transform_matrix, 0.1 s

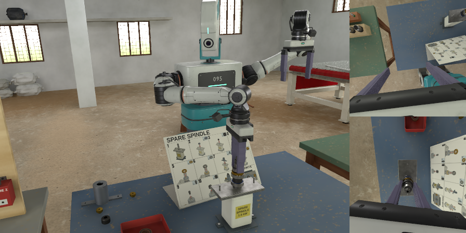R 587 -151 231, 0 0 -100, -98 18 0, 37. L 342 300 477, 0 0 -100, 0 -100 0, 128. Base. Camera 1348 -641 689, -91 31 -29, 33 94 -4
right matrix: -0.175 -0.985 0.001 0.587 -0.985 0.175 -0.002 -0.151 0.001 -0.001 -1.000 0.231; gripper: 0.037
left matrix: 1.000 0.000 0.000 0.342 0.000 -1.000 0.000 0.300 0.000 0.000 -1.000 0.477; gripper: 0.128
base: 0.000 0.000 0.000

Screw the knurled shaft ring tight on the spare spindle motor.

right matrix: -0.171 -0.985 0.001 0.586 -0.985 0.171 -0.002 -0.151 0.001 -0.001 -1.000 0.230; gripper: 0.048
